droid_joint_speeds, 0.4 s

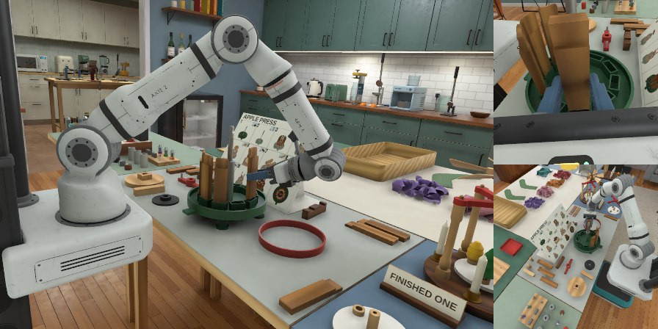R joints 33 46 97 36 101 -158, 468 -112 145, -31 89 -34, 94 33 0, 35. Torso joints 409. Base. Camera -151 -797 428, 63 73 -26, 77 -63 7

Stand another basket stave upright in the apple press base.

[-0.01, 0.03, -0.01, 0.00, -0.01, 0.02, 0.77, 0.000, 0.000, 0.000, 0.000]
